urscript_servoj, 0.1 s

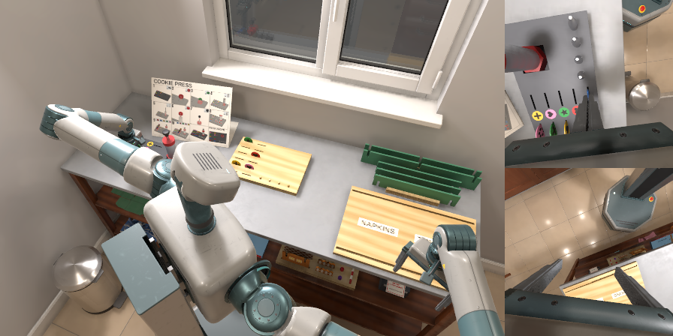R joints 106 71 -93 122 -79 98 -129, 469 -393 333, 0 0 -100, 0 100 0, 128. L joints 67 119 -113 97 -85 46 -84, 96 784 69, -2 4 -100, -86 -52 0, 1. Torso joints 721. Base. Camera -101 -451 1330, 36 53 -77, 80 -60 -4
servoj([1.8429, 1.2364, -1.6147, 2.1227, -1.3810, 1.7048, -2.2446]) # right
rq_move(0) # right
servoj([1.1666, 2.0791, -1.9687, 1.6952, -1.4919, 0.8080, -1.4638]) # left
rq_move(252) # left
set_torso([0.721])
set_base([0.000, 0.000, 0.0000])

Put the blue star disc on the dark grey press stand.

servoj([1.1761, 2.0568, -2.0095, 1.6791, -1.4953, 0.7744, -1.4582]) # left
rq_move(254) # left
set_base([0.000, 0.000, -0.0002])
